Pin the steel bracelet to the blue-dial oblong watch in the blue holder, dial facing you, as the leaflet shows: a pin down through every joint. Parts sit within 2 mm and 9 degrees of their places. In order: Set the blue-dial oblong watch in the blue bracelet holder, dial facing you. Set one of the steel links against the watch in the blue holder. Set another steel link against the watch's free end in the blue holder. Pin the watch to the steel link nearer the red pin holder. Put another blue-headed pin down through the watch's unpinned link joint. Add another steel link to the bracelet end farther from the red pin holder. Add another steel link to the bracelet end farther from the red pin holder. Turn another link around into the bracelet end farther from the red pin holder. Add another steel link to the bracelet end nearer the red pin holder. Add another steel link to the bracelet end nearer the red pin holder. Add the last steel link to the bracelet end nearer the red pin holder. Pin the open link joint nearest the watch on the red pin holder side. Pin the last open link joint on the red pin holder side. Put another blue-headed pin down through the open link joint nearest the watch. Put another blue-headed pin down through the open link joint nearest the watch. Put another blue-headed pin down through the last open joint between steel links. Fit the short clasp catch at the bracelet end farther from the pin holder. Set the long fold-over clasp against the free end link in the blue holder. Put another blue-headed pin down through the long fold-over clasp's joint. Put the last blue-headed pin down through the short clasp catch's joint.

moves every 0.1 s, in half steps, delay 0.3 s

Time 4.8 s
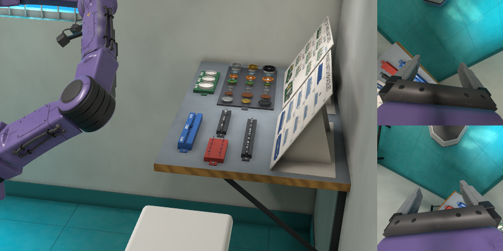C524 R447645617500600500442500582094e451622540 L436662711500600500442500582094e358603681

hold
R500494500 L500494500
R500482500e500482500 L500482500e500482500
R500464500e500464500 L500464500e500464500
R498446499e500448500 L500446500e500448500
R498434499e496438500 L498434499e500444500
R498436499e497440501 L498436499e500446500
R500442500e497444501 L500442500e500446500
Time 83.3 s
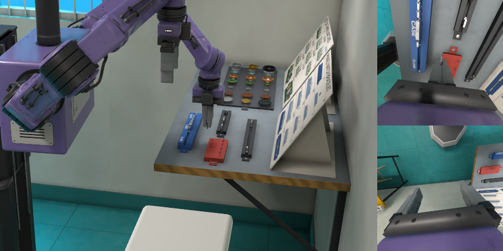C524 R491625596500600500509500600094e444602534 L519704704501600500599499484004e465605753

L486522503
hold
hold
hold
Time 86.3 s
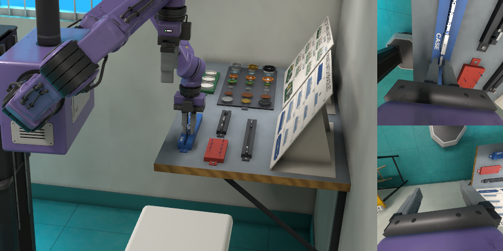C524 R491625596500600500509500600094e444602534 L507713709500600500599500484014e460608758

L561484463
L579492451
L590494442
L593498439e570514432
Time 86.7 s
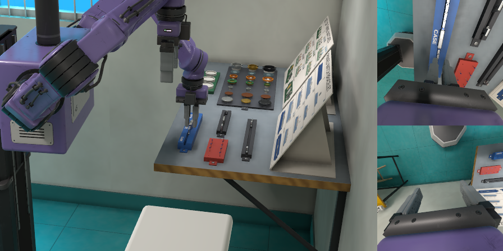C524 R491625596500600500509500600094e444601534 L509706707501600500599499484014e460605758

L596498438e568524431
L596500438
L597502439
L594504442
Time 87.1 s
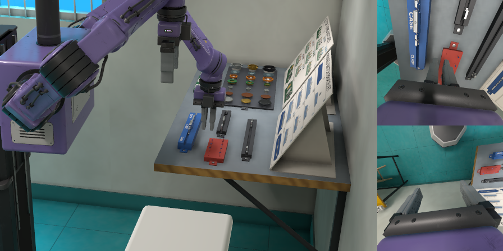C524 R491625596500600500509500600094e444601534 L523705699500600500599500484014e471605746

L589504444
L573508455
L555514467
L535524480
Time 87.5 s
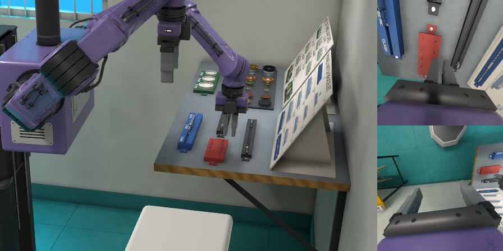C524 R491625596500600500509500600094e444601534 L540705688500600500599500484014e482610734

L517528490
L505526498
L502516501
hold
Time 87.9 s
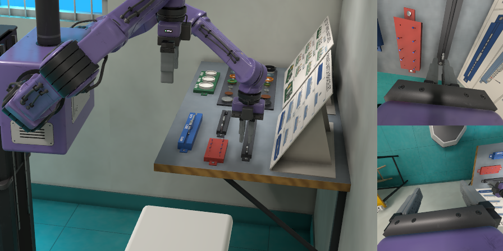C524 R491625596500600500509500600094e444601534 L550707682500600500599500484014e488616724

hold
hold
hold
L500512500
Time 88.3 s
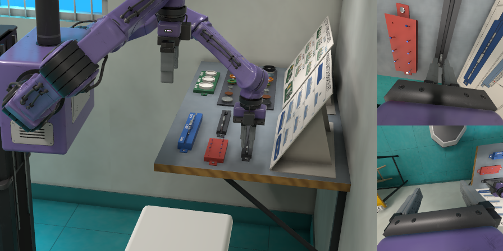C524 R491625596500600500509500600094e444601534 L551710681500600500599500484014e489618723

L500522500
L500526500
L500518500
hold
hold
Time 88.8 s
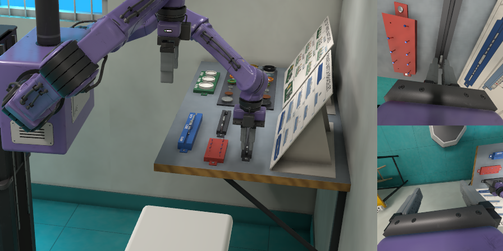C524 R491625596500600500509500600094e444602534 L551713681500600500599500484014e489619723

hold
L500500500500500500486
hold
hold
hold
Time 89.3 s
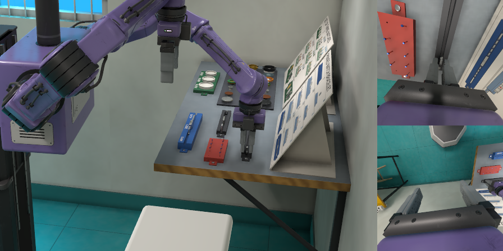C524 R491625596500600500509500600094e444602534 L551714681500600500599500484014e489620723

hold
hold
L500488500
L500468500
L491450505e488476519
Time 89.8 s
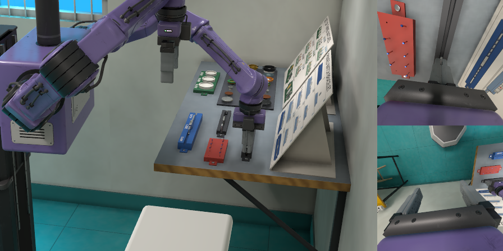C524 R491625596500600500509500600094e444602534 L551714681500600500599500484004e489620723

L475446513
L449454524
L423472539
L399486548
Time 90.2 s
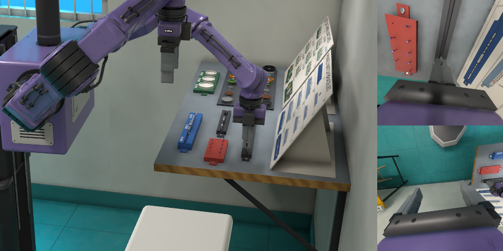C524 R491625596500600500509500600094e444601534 L551709682501600500599499484004e488618724

L386494554
L380498558e433466582
L377500559e428474582
L380504558e427482580
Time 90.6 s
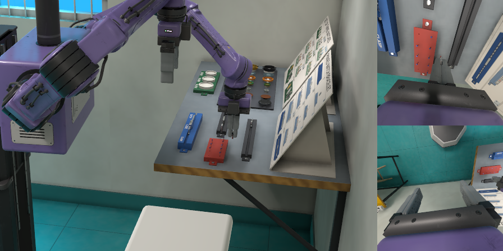C524 R491625596500600500509500600094e444601534 L538704688501600500599499484004e482610733

L389506553e429488570
L405510545
L430512531
L456516521
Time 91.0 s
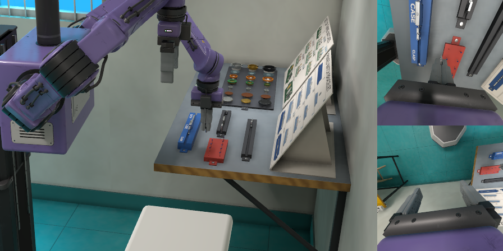C524 R491625596500600500509500600094e444602534 L517704698501600500599499484004e469604747

L478520510
L491520505
hold
hold
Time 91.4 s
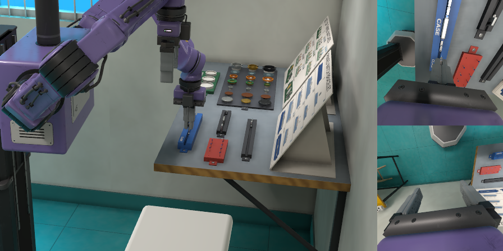C524 R491625596500600500509500600094e444602534 L506706703501600500599499483004e461604755

hold
hold
hold
L501508498
L501516498
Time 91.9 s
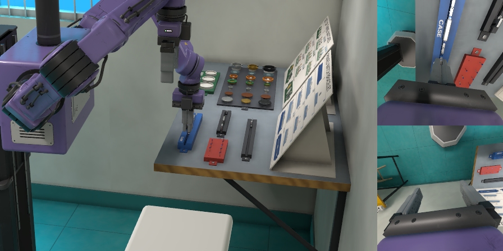C524 R491625596500600500509500600094e444601534 L505708703500600500599500484004e461604755

L501524498
L502524501
L500518504
L501510507
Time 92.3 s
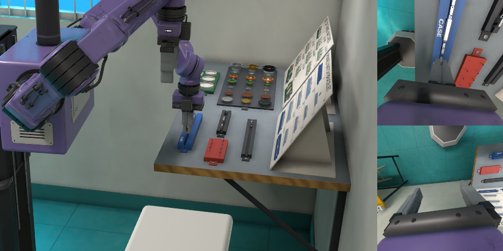C524 R491625596500600500509500600094e444601534 L505710703500600500599500484004e462604755

L502504512
L503504514
L503502514
hold
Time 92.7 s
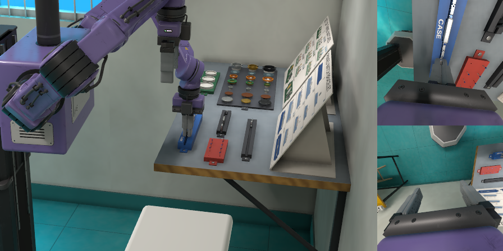C524 R491625596500600500509500600094e444601534 L506713704500600500599500484004e464605754

L501502507
hold
hold
hold
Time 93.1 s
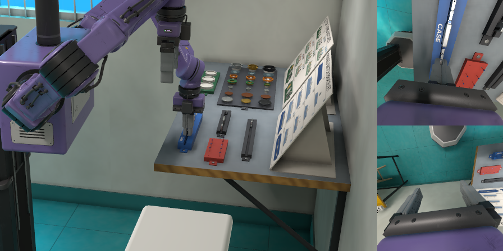C524 R491625596500600500509500600094e444602534 L506713705500600500599500484004e463606756

hold
L499502502500500500510
hold
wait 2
L500488500e493502506
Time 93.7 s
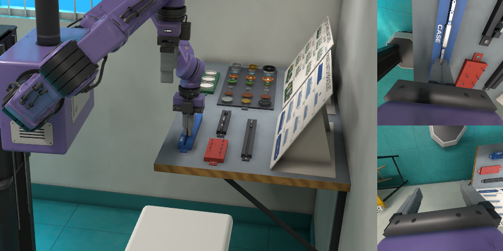C524 R491625596500600500509500600094e444601534 L506713706500600500599500484004e462606756

L500466500e483494510
L509454504e478492510
L523458512
L547474522
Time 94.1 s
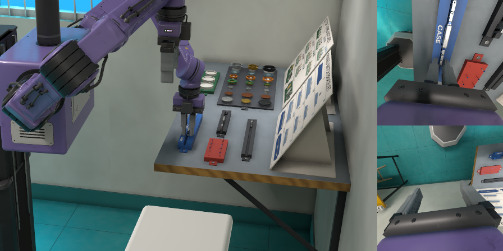C524 R491625596500600500509500600094e444602534 L506713706500600500599500484014e462606756

L574486536
L596492545
L608494552
L612496554e541530485
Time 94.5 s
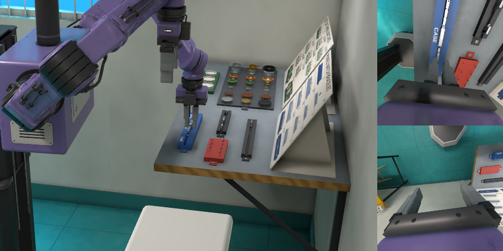C524 R491625596500600500509500600094e444602534 L509706707501600500599499484014e459605757

L616498555e547534481
L616500555e551538476
L617502556e555540467
L612504554
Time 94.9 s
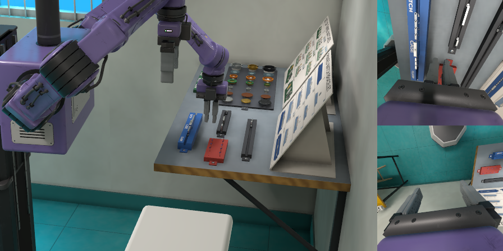C524 R491625596500600500509500600094e444602534 L526705716500600500599500484014e465608755

L605506549
L587510541
L566516530
L542522520
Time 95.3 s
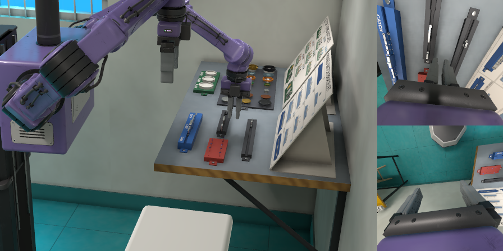C524 R491625596500600500509500600094e444602534 L546705725499600500599501484014e474615750

L522528509
L507526503
hold
hold
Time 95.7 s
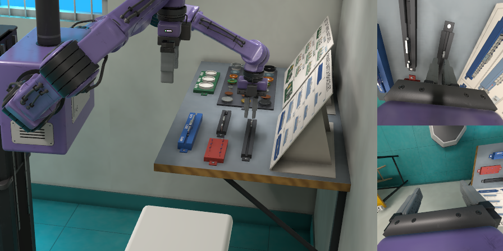C524 R491625596500600500509500600094e444602534 L559707731500600500599500483014e481622744

hold
L499500502
hold
hold
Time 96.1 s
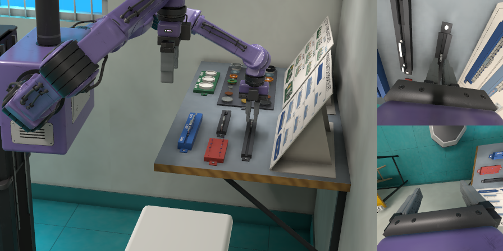C524 R491625596500600500509500600094e444602534 L559710731500600500599500484014e482624743

L500500500
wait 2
L501512498
L501522498
L500526500
L500518500
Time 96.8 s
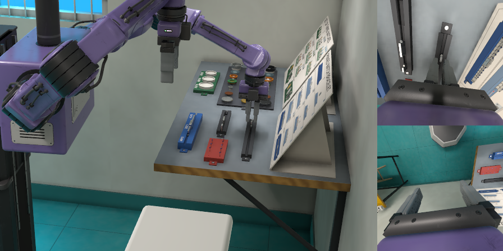C524 R491625596500600500509500600094e444602534 L559710732500600500599500484014e482624744

L500510500
hold
hold
L500500500500500500486
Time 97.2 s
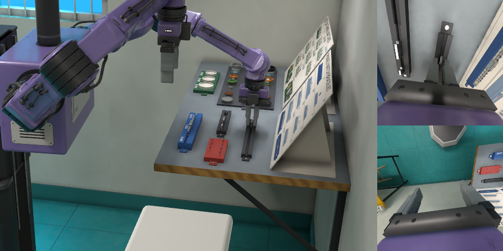C524 R491625596500600500509500600094e444602534 L560714732500600500599500484014e483626743

hold
hold
hold
L500496500
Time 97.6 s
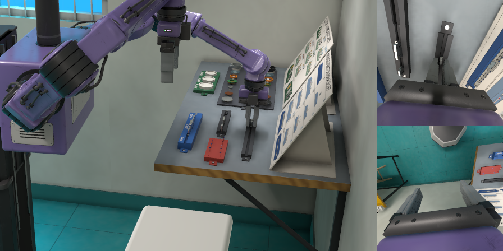C524 R491625596500600500509500600094e444602534 L560715731500600500599500484013e483626743

L500478500
L496456498
L484446491
L465448481
L437462465e459454535
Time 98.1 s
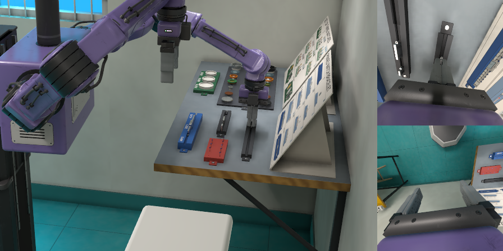C524 R491625596500600500509500600094e444602534 L560714732500600500599500484004e483626743

L413478450
L396490438
L385494434
L381496432
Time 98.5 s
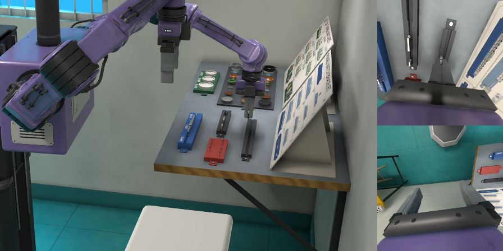C524 R491625596500600500509500600094e444602534 L555705729501600500599499484004e479619746

L379500431e455466524
L379502431
L381504432
L386506436
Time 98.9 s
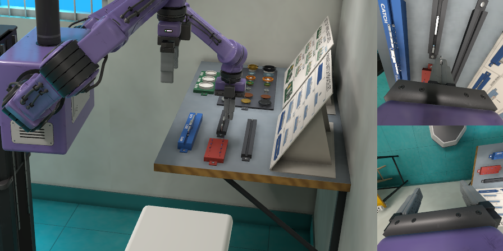C524 R491625596500600500509500600094e444602534 L537704718501600500599499484004e470610752

L397508441
L419510455e489484495
L444514468
L470518483
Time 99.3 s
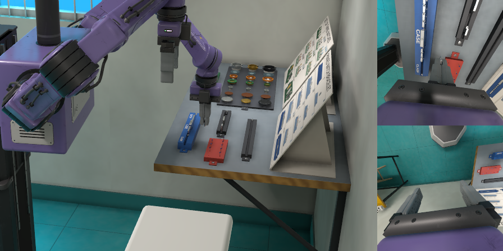C524 R491625596500600500509500600094e444601534 L517704707501600500599499484004e463605754

L488520493
L496516498
hold
hold
